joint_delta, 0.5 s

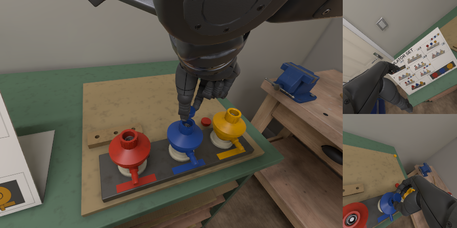R joints 164 33 -107 122 -70 103 -58, 389 -158 159, 1 0 -100, 70 -72 0, 21, tips 15 29 124, 24 65 125, 6 64 125, -10 42 56, -22 42 51. L joints 36 123 31 93 122 -99 19, 328 401 334, 0 0 -100, -100 0 0, 96, tips 15 12 123, 21 -106 124, 4 -106 125, -13 -107 122, -28 -104 102. Torso joints 129. Base. Head -22 30. Camera 203 -33 345, 66 -32 -68, -36 -93 9

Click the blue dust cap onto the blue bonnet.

R474520538524491520500485t502523492i498488496m499488495r500502499l500500499 L501500500499500499499500 B500500500 E501500
